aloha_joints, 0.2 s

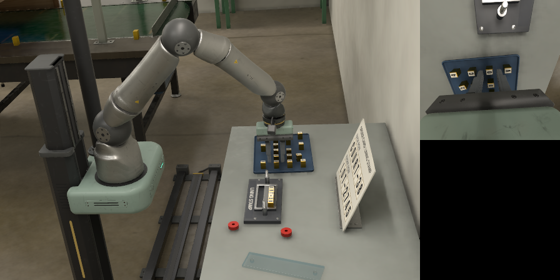R joints 17 37 37 109 -31 44 125, 520 99 38, 0 0 -100, -100 -4 0, 30. Torso joints 463. Base. Camera 596 -1552 977, -15 87 -46, 99 12 -9
[0.291, 0.651, 0.639, 1.901, -0.547, 0.770, 2.187, 0.27, 0.463, 0.000, 0.000, 0.000]

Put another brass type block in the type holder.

[0.279, 0.666, 0.625, 1.901, -0.558, 0.755, 2.196, 0.27, 0.463, 0.000, 0.000, 0.000]
